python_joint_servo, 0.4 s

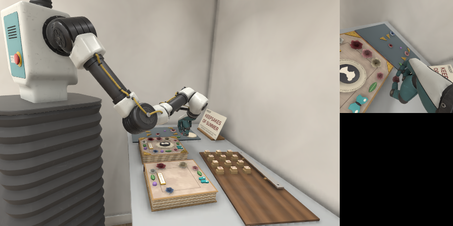R joints 19 30 89 60 -86 -55, 480 -326 71, 0 0 -100, 53 84 0, 9, tips 18 29 107, 18 63 108, 6 45 63, -10 42 56, -22 42 51. Torso joints 462. Base. Camera -304 -778 398, 80 56 -23, 58 -81 5
arm.servo_j([0.326, 0.523, 1.547, 1.053, -1.507, -0.954])
arm.gripper.move(0.009)
arm.move_thumb(0.018, 0.029, 0.107)
arm.move_index(0.018, 0.063, 0.108)
arm.move_middle(0.006, 0.045, 0.063)
arm.move_ring(-0.010, 0.042, 0.056)
arm.move_little(-0.022, 0.042, 0.051)
torso.move(0.462)
base.move(0.000, 0.000, 0.000)

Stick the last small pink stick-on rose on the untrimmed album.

arm.servo_j([0.217, 0.817, 1.477, 1.441, -1.602, -1.360])
arm.gripper.move(0.000)
arm.move_thumb(0.018, 0.034, 0.105)
arm.move_index(0.018, 0.056, 0.105)
arm.move_ring(-0.011, 0.042, 0.056)
arm.move_little(-0.021, 0.041, 0.052)
